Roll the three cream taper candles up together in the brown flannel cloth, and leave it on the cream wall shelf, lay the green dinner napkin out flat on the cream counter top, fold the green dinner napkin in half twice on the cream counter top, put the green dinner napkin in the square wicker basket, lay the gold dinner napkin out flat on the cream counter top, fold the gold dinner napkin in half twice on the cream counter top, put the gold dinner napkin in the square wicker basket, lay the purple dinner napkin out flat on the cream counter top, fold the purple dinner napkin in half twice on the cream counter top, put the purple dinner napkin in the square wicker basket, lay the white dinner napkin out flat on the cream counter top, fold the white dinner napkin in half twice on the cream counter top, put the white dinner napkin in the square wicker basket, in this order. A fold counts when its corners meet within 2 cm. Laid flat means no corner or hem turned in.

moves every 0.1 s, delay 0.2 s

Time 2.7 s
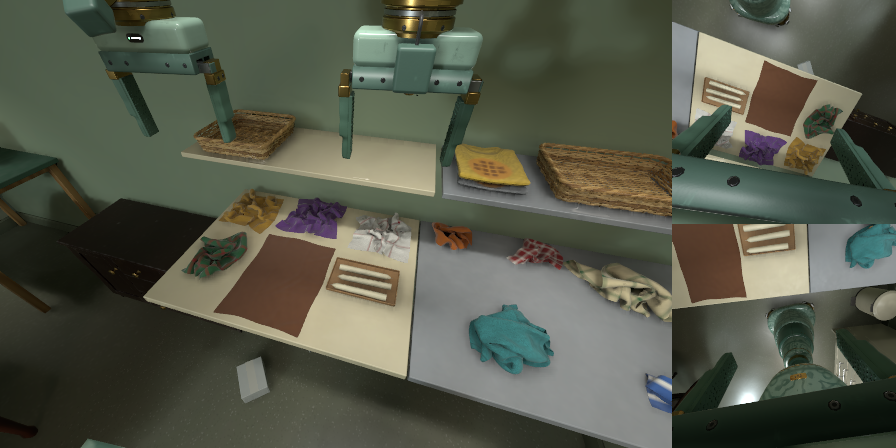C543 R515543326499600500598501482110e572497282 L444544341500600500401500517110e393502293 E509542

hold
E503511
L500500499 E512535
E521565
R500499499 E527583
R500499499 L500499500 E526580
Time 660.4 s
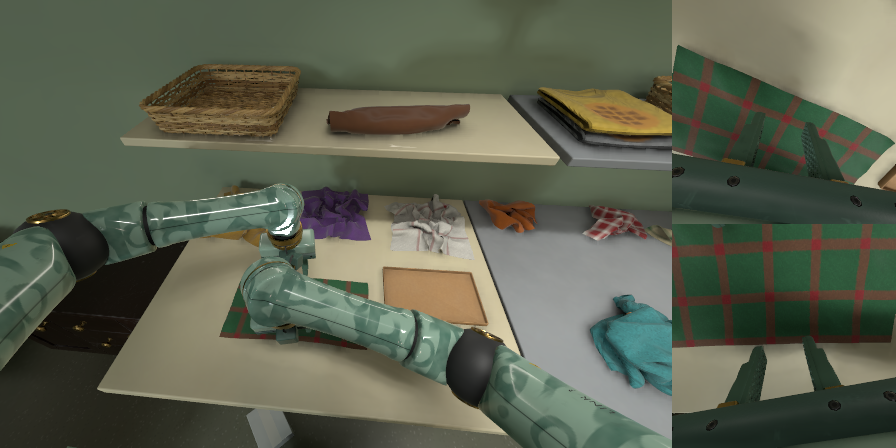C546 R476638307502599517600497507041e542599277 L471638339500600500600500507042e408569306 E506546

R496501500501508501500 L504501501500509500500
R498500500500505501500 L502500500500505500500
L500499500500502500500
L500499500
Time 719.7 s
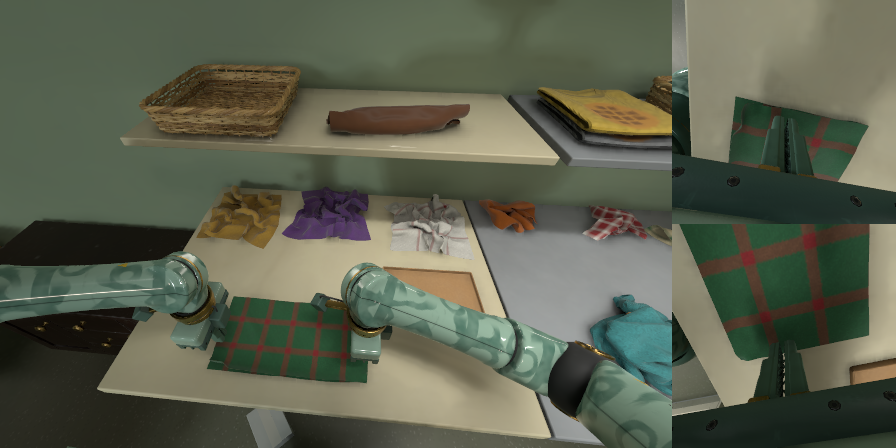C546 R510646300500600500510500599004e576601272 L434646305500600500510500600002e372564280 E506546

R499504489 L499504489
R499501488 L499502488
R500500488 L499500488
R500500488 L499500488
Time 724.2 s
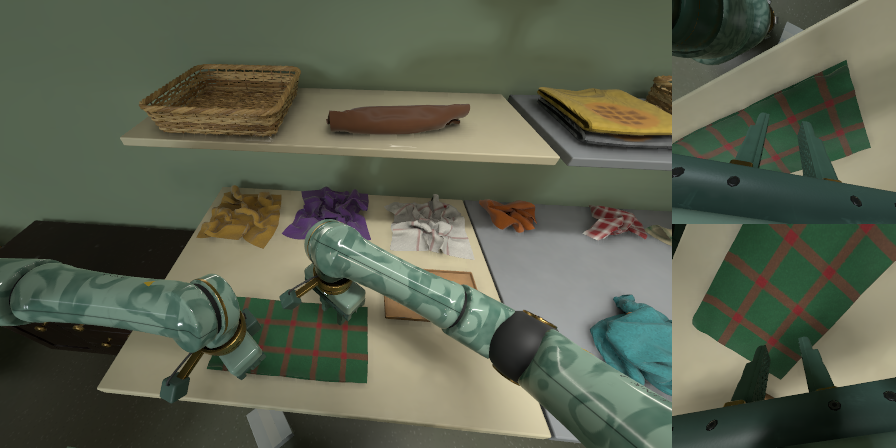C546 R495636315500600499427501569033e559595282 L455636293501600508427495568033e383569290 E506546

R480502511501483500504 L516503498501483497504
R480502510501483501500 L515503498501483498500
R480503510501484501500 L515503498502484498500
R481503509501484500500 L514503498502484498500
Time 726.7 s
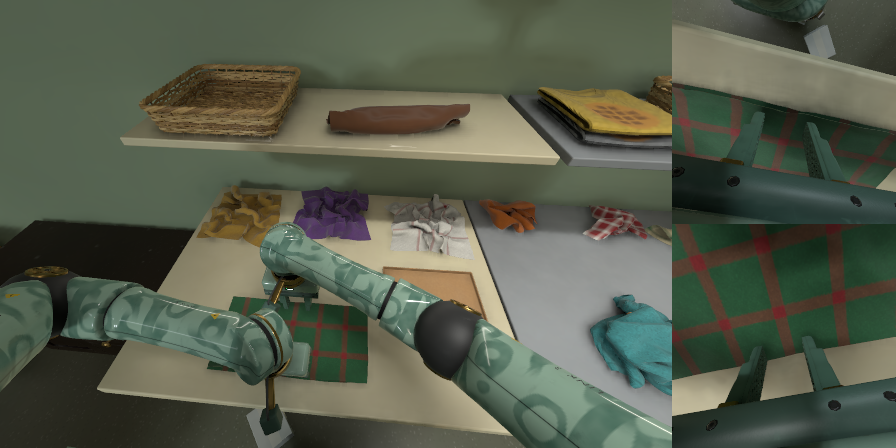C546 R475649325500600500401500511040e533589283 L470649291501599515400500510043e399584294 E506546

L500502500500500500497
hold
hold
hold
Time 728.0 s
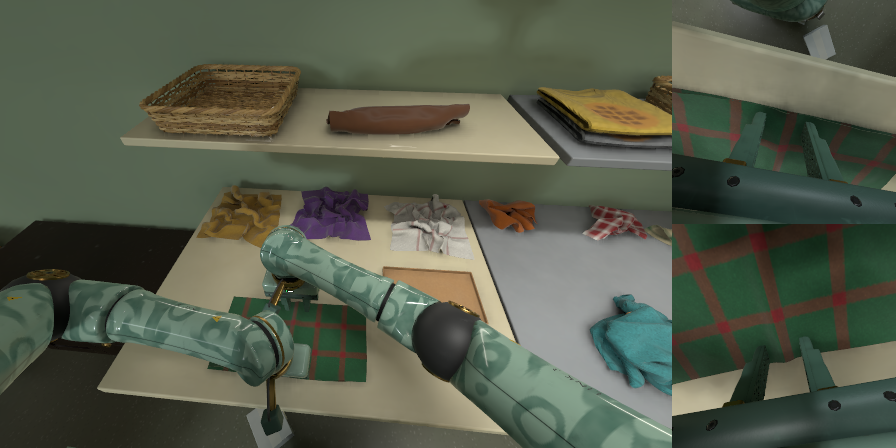C546 R475650325500600500401500510034e532589282 L470650292501599515400500510040e399585293 E506546

hold
hold
R501502500500500500503
hold
R501502500500500500495 L500502500500500499495
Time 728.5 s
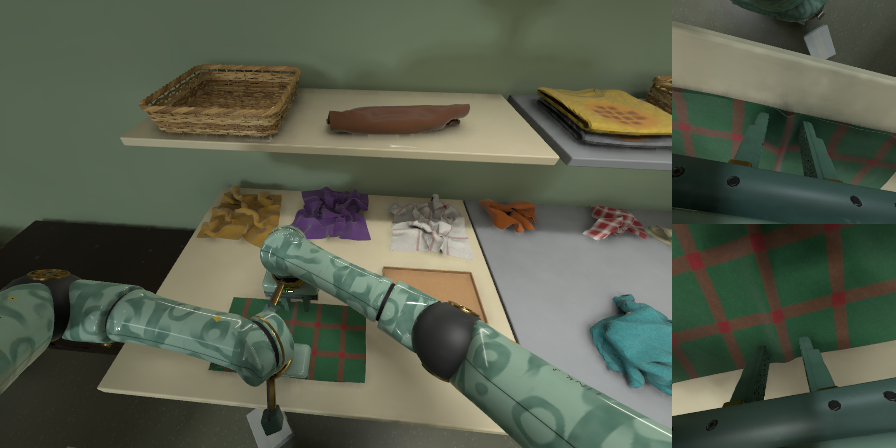C546 R475650325500600500401500510034e532589282 L470650292501599515400500510035e399585293 E506546

R501502500500500500490
hold
R501502499500500500504
R501502499500500500497 L500502500500500500494
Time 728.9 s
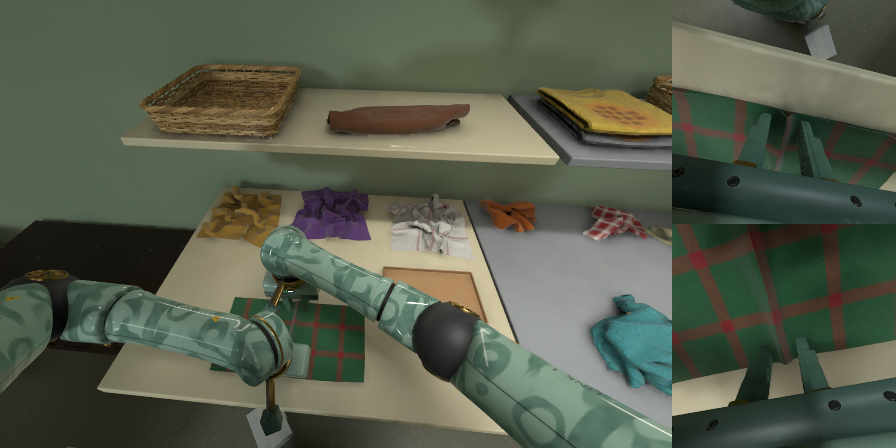C546 R475650325500600500401500510027e532589282 L470650292502599515401500510030e399585293 E506546

hold
hold
hold
R501502500499500500493 L500502500500500500494
hold
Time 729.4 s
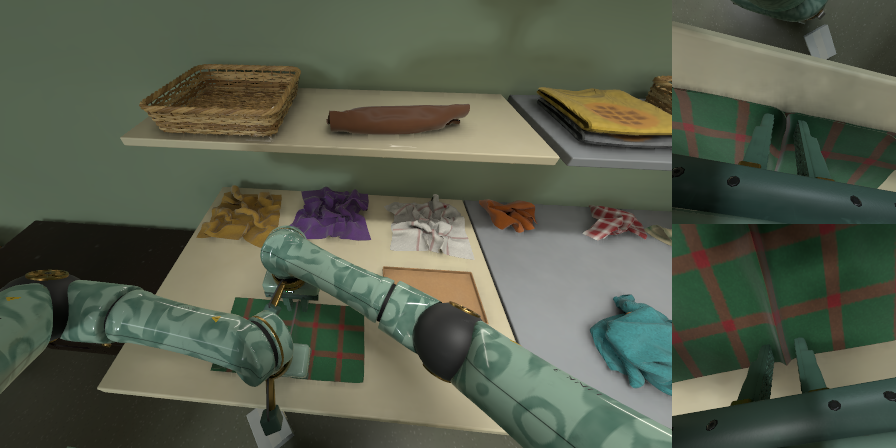C546 R475650325500600500400500510025e533590282 L470650292502599515401500510024e399585293 E506546

hold
hold
R500502500500500500495 L500502500500499500494
hold
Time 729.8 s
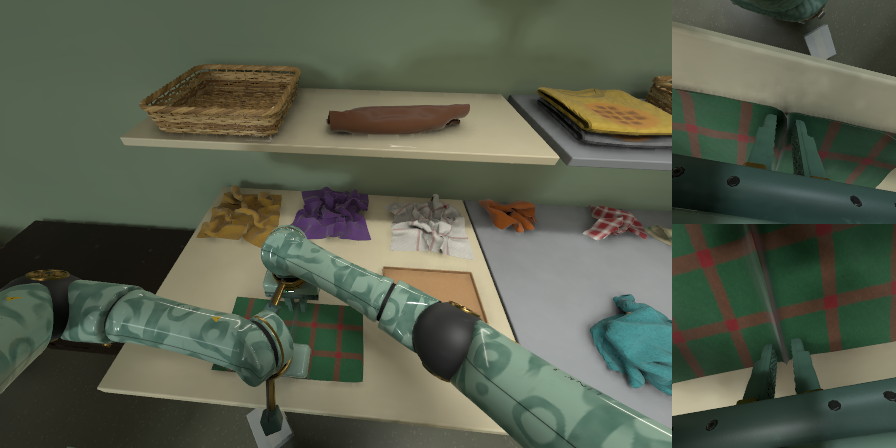C546 R475650325500600500400500510018e532589282 L470650292502599515401500510018e399585293 E506546

hold
hold
R501502500500501500496 L500502500500500500496
hold
R501502500500500500500
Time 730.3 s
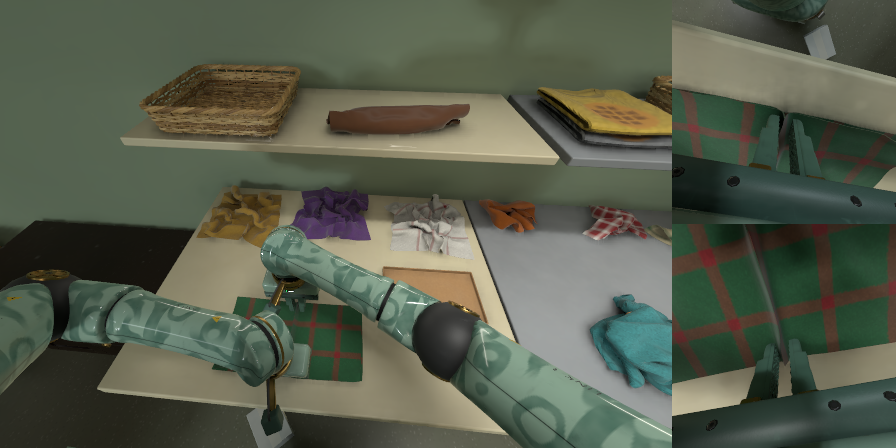C546 R475650325500600500400500510013e532589282 L470650292501599515400500509013e399585293 E506546

hold
R501502500500500500495 L500502500500500500495
hold
hold
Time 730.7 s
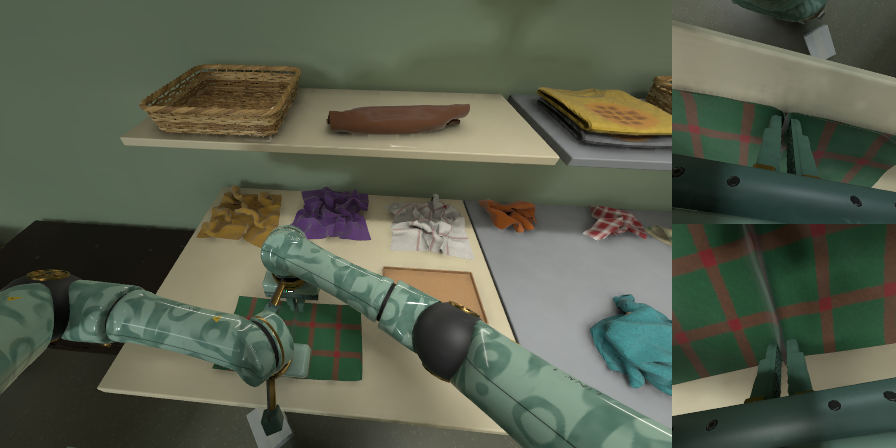C546 R475650325500600500400500510003e532589282 L470650292501599515400500510002e399585293 E506546

hold
hold
R501502500500500500490
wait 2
R501498500 L500498500
R501493500 L500494499
R500487500 L500488499
R500482500500499499500 L500483499500499500500
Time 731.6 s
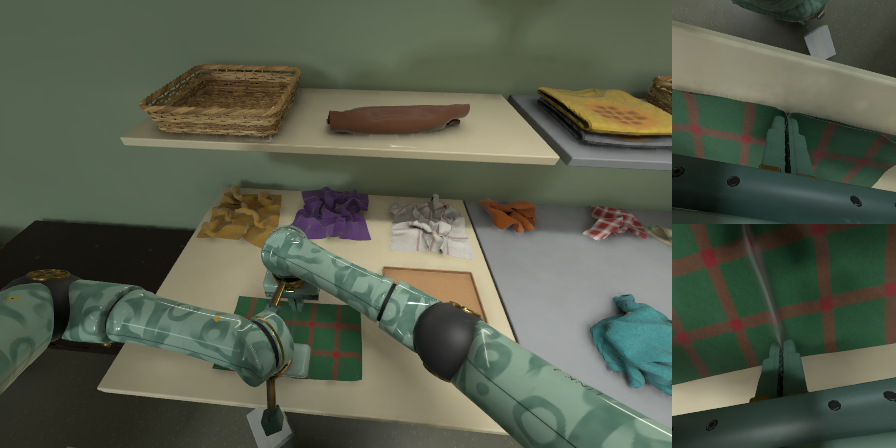C546 R475650325500600500400500510002e533590282 L470650291501599515400500510002e399585293 E506546

R499480500 L500480499
R500480500500499500500 L500480499
R501481500500500500500 L500481499500501500500
R501482500500502500500 L500482500500502500500
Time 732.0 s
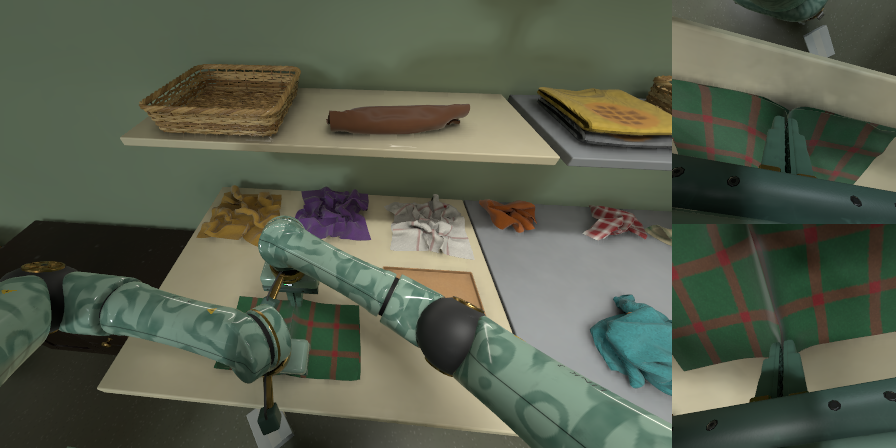C546 R475643325500600500400500509002e534588284 L470643291501599515400500509002e399582295 E506546

R502482501500504500500 L499482500500503500500
R503481501500504500500 L499482500500503500500
R503481501500504500500 L499481500500504500500
R504481501500504499500 L498481501500504501500
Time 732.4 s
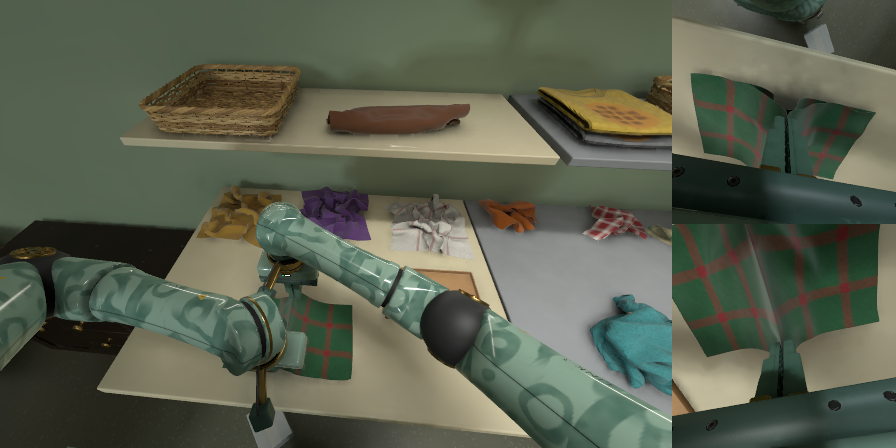C546 R475635325500600500401500512002e535587285 L470635291502599516401500511002e399577298 E506546

R504482501500504499500 L498482501500504501500
R505483501500505500500 L498484501500505500500
R505484500500505500500 L498484500499505500500
R505486499500505500500e508489509 L498485501499505500500
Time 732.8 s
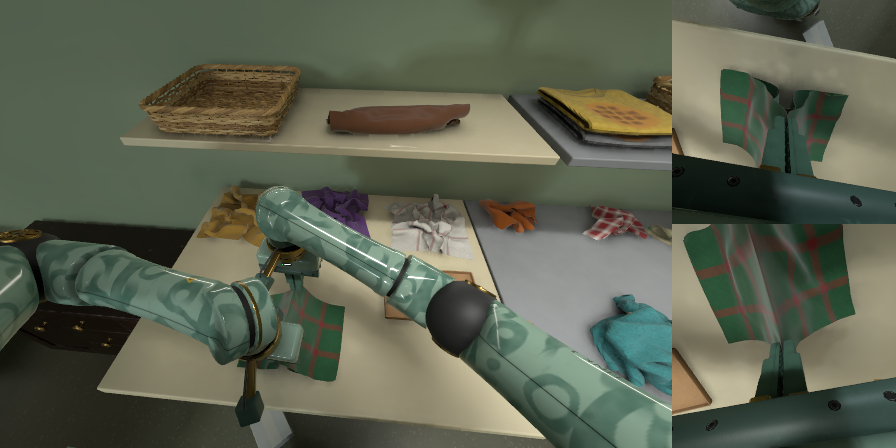C546 R477627326500600500402500517002e537584288 L469627292503599516401500517002e398572300 E506546

R506487500500508500500 L498487502500508501500
R507488500500511501500 L497489503501511502500
R508489499500512501500 L497489505501512502500
R509489499500513501500 L496489507500513501500
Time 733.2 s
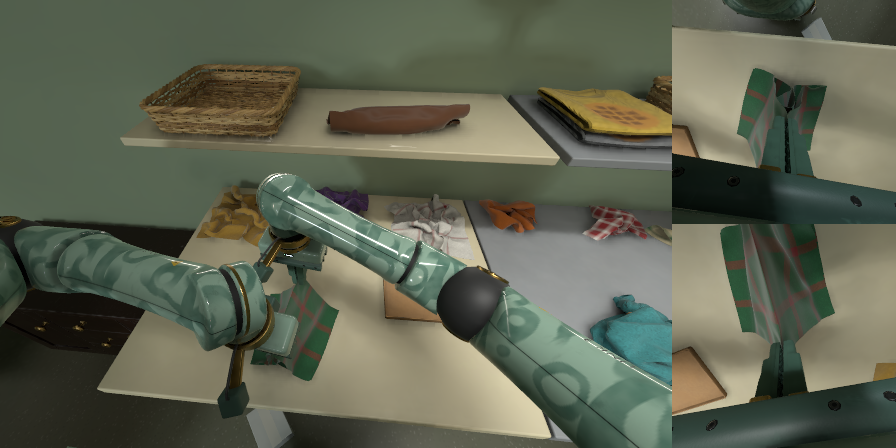C546 R479621326500600501404499527002e540580291 L469621293504599515404500526002e396567301 E506546

R510489499500514501500 L495489508500514501500
R511489498500514501500 L495489508501514502500
R512490498501515501500 L495490507501514502500
R512491499501515501500 L495491507501515502500
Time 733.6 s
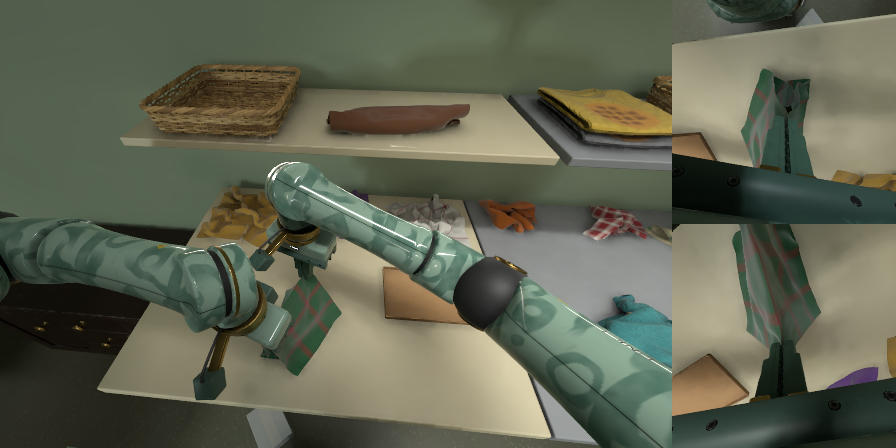C546 R482616325498600501411497545002e546578293 L467616296505599515411498545002e393563300 E506546

R512493498500515501500 L495492508502516501500
R511494498500516502500 L496493508502515501500
R511495499501516502500 L498494508501515502500
R511496499501515501500 L499495509501515502500
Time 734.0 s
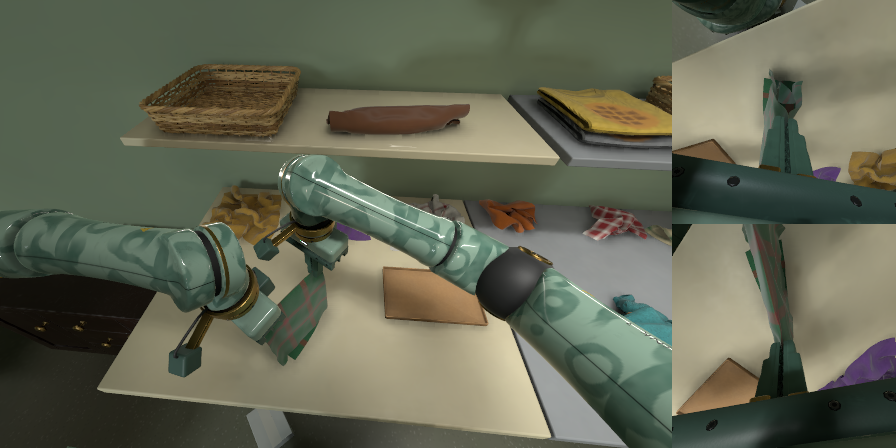C546 R488612325497600504423495564002e553576295 L465612299507599515423495564002e390561299 E506546

R510497499502515501500e512501500 L500497509503515502500
R509497498505515502500 L501498510505515502500
R509498497506515502500 L502498513506515502500
R510498497506516502500 L503498515507516502500
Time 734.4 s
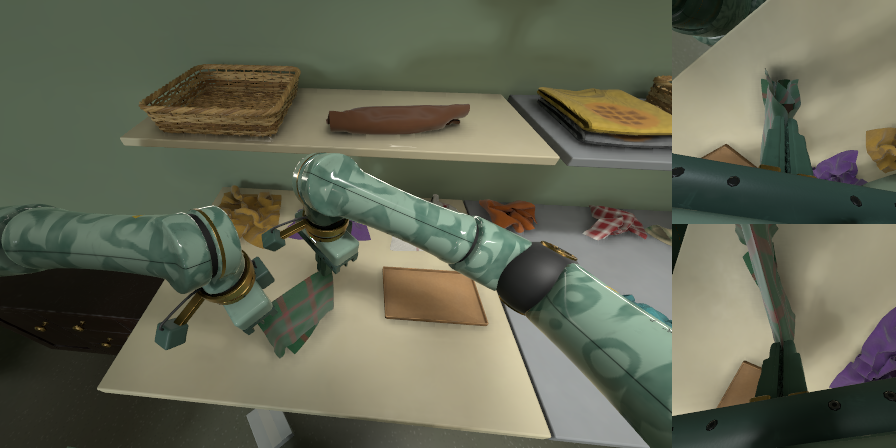C546 R492610324495600507440492580002e559575295 L464610303508598516440492579002e388560298 E506546

R511499496506517502500 L503498515507517502500
R510498495507517502500 L504498515507517502500
R510498494507517502500 L504498516507517502500
R510499494506517502500e509498499 L504498515507516502500
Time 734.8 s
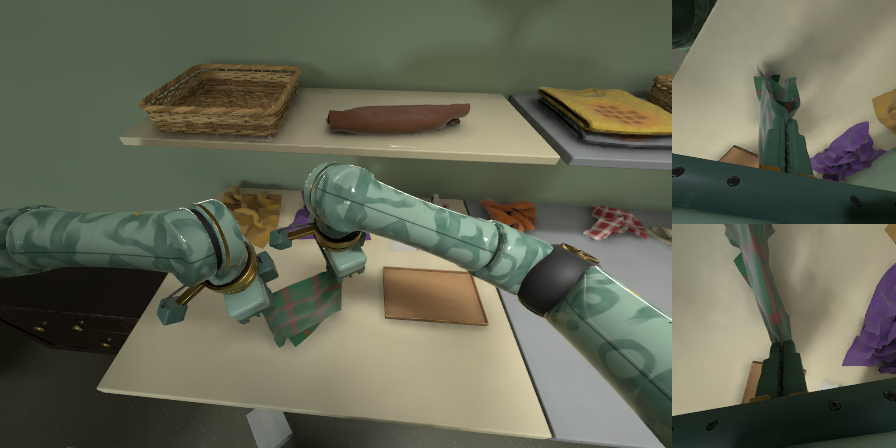C546 R496609323495598518461482590002e566575294 L465609309510597523461482590002e388561298 E506546

R509499495505516502500e507498499 L503499514507515502500
R508499495506515502500e506496500 L503499514507515502500
R507499495506514501500e504495501 L503498512506514502500
R506499496505513501500 L503498509506513501500
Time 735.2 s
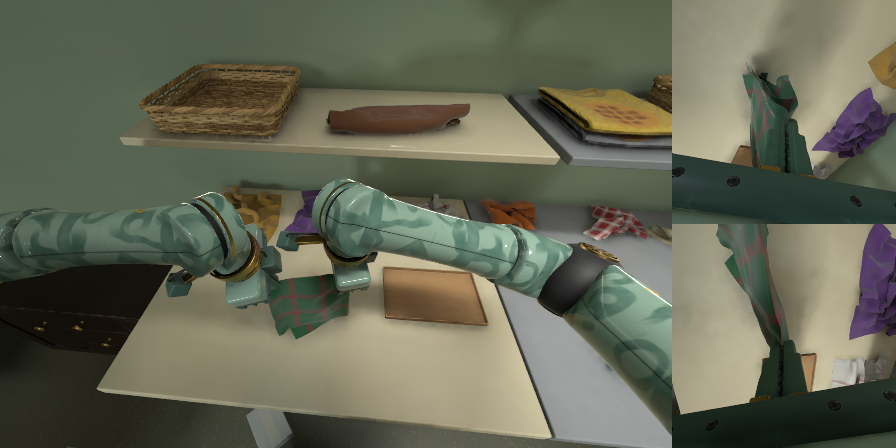C546 R500609321498596528486472595002e570574294 L467609316514594530485472595002e388563297 E506546

R504499498504511501500 L503499506505512501500
R503499499503509501500 L502499504504510501500
R502499499502506501500
hold
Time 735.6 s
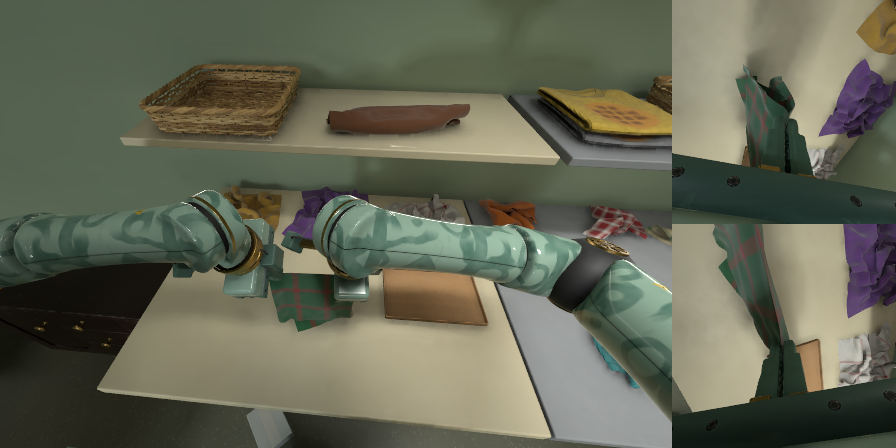C546 R503609319502593536504464593002e572572294 L468609320518592534505464593002e387565296 E506546

hold
hold
hold
R497500500 L500499500
R495500500 L500497500
